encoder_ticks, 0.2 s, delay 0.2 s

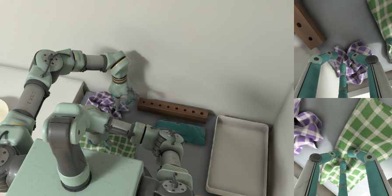R joints 54 -4 -80 94 83 -128 -52, 425 118 17, 28 1 -96, -96 -8 -28, 26, tips 0 -20 146, 19 11 146, -19 10 145. L joints 92 11 -119 66 -98 77 -150, 592 83 62, 0 0 -100, -100 -1 0, 30, tips 0 23 147, 20 -12 146, -20 -11 146. Torso joints 385. Camera -302 -239 1205, 63 15 -76, 24 -97 0
2666,1999,1132,3118,2996,596,1461,26,0,-20,146,19,11,146,-19,10,145,3097,2178,699,2800,937,2924,339,30,0,23,147,20,-12,146,-20,-11,146,385

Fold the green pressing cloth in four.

2677,2000,1131,3128,3018,583,1479,29,0,-22,147,19,11,147,-20,11,147,3098,2179,699,2802,937,2924,340,31,0,23,147,20,-12,147,-20,-12,147,385
